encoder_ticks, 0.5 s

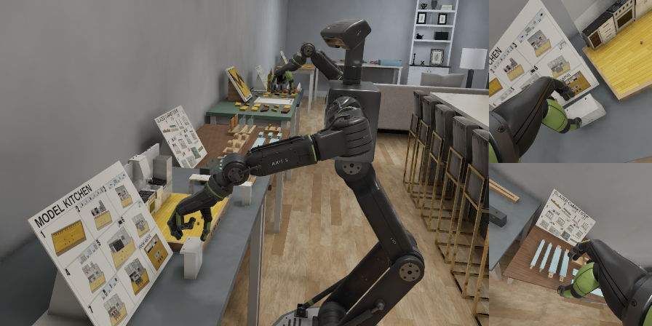R joints 114 106 -72 116 90 -95 18, 300 -497 318, 1 -1 -100, 98 -17 1, 67, tips 15 5 125, 24 88 126, 6 88 125, -10 40 66, -22 39 59. L joints 50 94 -67 84 103 -35 -13, 427 597 75, 4 0 -100, -100 -5 -4, 47, tips 15 -16 125, 24 -78 125, 6 -78 125, -10 -40 66, -21 -39 60. Torso joints 452. Base. Camera 131 1687 598, 14 -95 -28, -99 -16 4
3349,3255,1234,3372,3068,968,2256,67,15,5,125,24,88,126,6,88,125,-10,40,66,-22,39,59,2616,3117,1282,3002,3218,1655,1902,47,15,-16,125,24,-78,125,6,-78,125,-10,-40,66,-21,-39,60,452,0,0,2048

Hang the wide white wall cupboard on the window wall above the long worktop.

3349,3255,1234,3372,3068,967,2256,68,15,5,125,24,88,126,6,88,125,-10,40,65,-21,39,59,2597,3099,1263,2988,3222,1694,1898,37,15,-19,125,24,-70,125,6,-70,125,-10,-40,66,-21,-40,60,452,0,0,2048
